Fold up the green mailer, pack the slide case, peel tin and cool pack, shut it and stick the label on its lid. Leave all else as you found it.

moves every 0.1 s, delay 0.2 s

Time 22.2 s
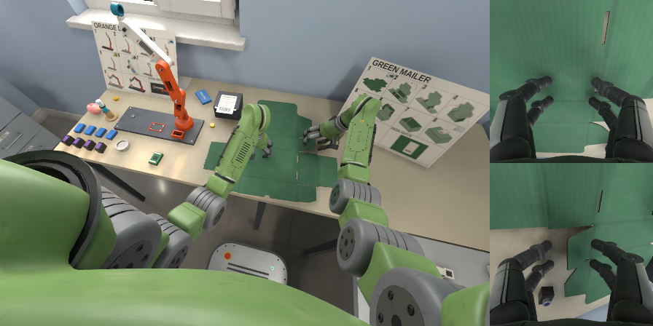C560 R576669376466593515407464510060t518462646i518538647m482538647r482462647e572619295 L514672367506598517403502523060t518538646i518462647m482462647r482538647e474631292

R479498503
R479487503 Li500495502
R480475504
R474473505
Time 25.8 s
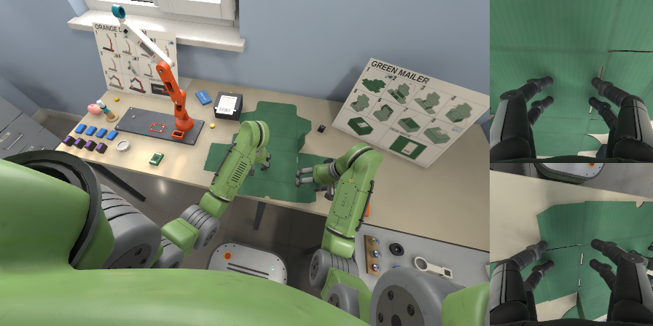C560 R563670329470594515406468511066t518456646i518538647m482538647r482462647e558640253 L512673352506598517401503515058t518538647i518464646m482462647r482538647e469636281

R495485500501500504500t501512500
R492481500500500504500t500514499 Li500492503
R488479501500500505500t500516499
R487480503501500504500t500506499
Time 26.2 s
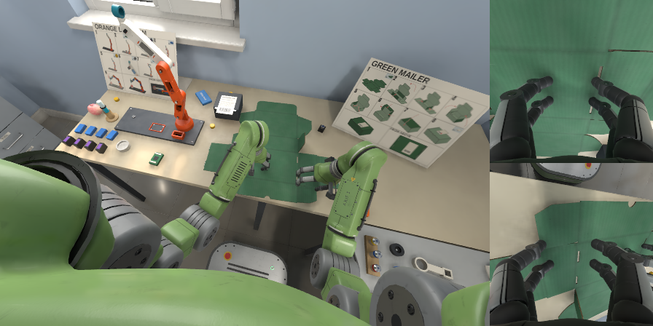C560 R562666329467593516407466510068t519454648i518538647m482538647r482462647e558639254 L512673352506598517401503516058t519538647i518464646m482462647r482538647e469636281

R486482503500500504500t500497500 Lt500501500i500492503
R483485503500499504500t500494500
R486487502 Lt499501500
R508487499
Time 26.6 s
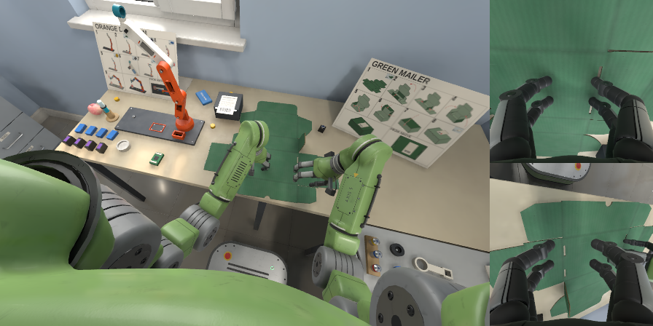C560 R557658330462591516409461510055t519467647i518538647m482538647r482462647e559635255 L512673352506598517401503516059t519537647i518462646m482462647r482538647e470636281

R531489496500500498500
R537509493500501496500 Lt500501500
R531532494499501495500 Li500492502
R519544497
